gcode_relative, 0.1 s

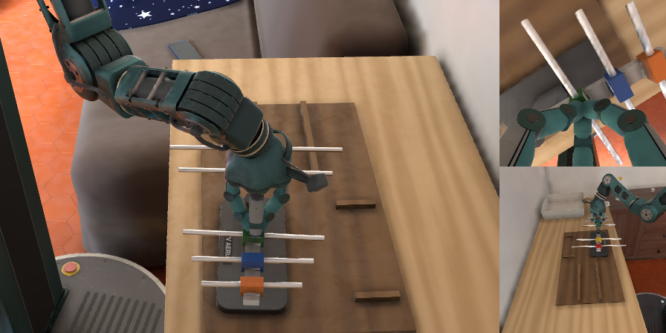R 483 -219 141, 2 -8 -100, -77 -63 4, 0, tips 0 -6 152, 6 3 153, -7 4 152. Camera 596 -924 916, -13 72 -68, 98 20 2

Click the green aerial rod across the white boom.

G91 G1 X0.1 Y-0.2 Z7.1 A0.0 B0.0 C0.0 S0.2
